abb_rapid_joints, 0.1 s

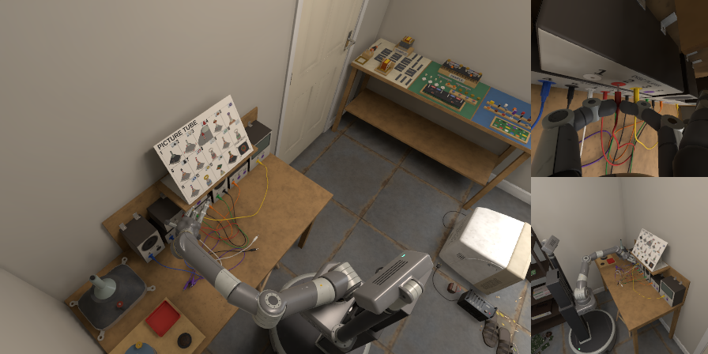R joints -71 68 -81 73 11 62 75, 771 222 135, 58 -50 -64, -1 -79 62, 4, tips 0 -17 158, 30 126 156, 0 10 161, -30 122 159. Torso joints 533. Camera 117 593 1460, 33 -49 -81, -77 -63 7
MoveAbsJ [-70.7,67.9,-81.0,73.2,10.7,61.9,74.7], vmax, fine, tool0;
g_MoveTo 3.6;
Set_thumb [0.0,-16.9,158.2];
Set_index [30.3,126.0,155.7];
Set_middle [0.0,10.1,161.0];
Set_ring [-30.3,122.3,159.2];
Set_torso [532.6];

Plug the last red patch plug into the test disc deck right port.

MoveAbsJ [-69.9,68.1,-80.8,72.2,10.7,62.2,74.7], vmax, fine, tool0;
g_MoveTo 0.0;
Set_thumb [0.0,5.8,141.7];
Set_index [30.3,126.0,155.8];
Set_middle [0.0,-24.5,132.0];
Set_ring [-30.3,122.6,159.0];
